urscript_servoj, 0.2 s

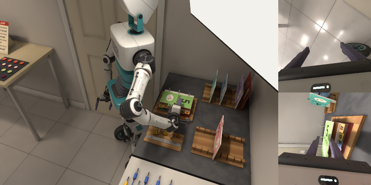R joints 96 127 -145 116 -11 49 -44, 255 -308 908, 62 74 -24, -15 -18 -97, 42. L joints -24 20 -50 32 36 -16 -71, -181 326 393, -34 0 -94, 94 3 -34, 128. Torso joints 386. Base. Camera -299 -1128 1860, 24 71 -67, 94 -33 -2
servoj([1.6681, 2.2142, -2.5293, 2.0288, -0.1921, 0.8538, -0.7677]) # right
rq_move(172) # right
servoj([-0.4192, 0.3533, -0.8719, 0.5508, 0.6279, -0.2854, -1.2417]) # left
rq_move(0) # left
set_torso([0.386])
set_base([0.000, 0.000, 0.0000])

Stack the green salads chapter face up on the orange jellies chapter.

servoj([1.6398, 2.2344, -2.5009, 1.9984, -0.1924, 0.9105, -0.7716]) # right
set_base([0.000, 0.000, 0.0003])
